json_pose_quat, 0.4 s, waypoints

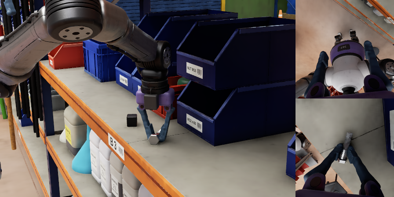R 246 -564 14, 7 1 -100, 9 -100 0, 10. L 305 -47 315, 0 0 -100, 0 -100 0, 100. Camera -738 -949 405, 89 37 -27, 38 -93 -2
{"right": {"position": [0.246, -0.564, 0.014], "rotation": [0.002, -0.998, -0.046, -0.034], "gripper": 0.010}, "left": {"position": [0.305, -0.047, 0.315], "rotation": [0.001, 1.000, 0.001, 0.000], "gripper": 0.100}}

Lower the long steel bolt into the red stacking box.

{"right": {"position": [0.224, -0.574, 0.024], "rotation": [0.007, -0.982, -0.188, -0.034], "gripper": 0.000}, "left": {"position": [0.305, -0.048, 0.315]}}
